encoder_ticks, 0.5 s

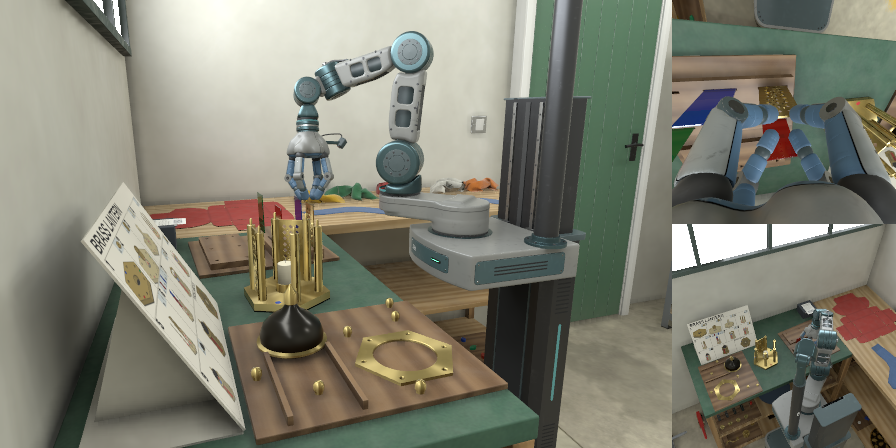R joints 50 -16 -13 129 -26 66 -60, 398 -187 176, 5 19 -98, 64 74 17, 26, tips 0 -23 157, 23 0 157, 0 22 157, -22 0 157. Torso joints 585. Base. Camera 693 1013 394, -28 -93 -24, -96 30 -1
2617,1865,1900,3513,1748,2798,1370,26,0,-23,157,23,0,157,0,22,157,-22,0,157,585,0,0,2048

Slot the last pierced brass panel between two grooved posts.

2613,1843,1940,3594,1838,2679,1301,16,0,-19,157,19,0,157,0,17,157,-18,0,157,585,0,0,2048
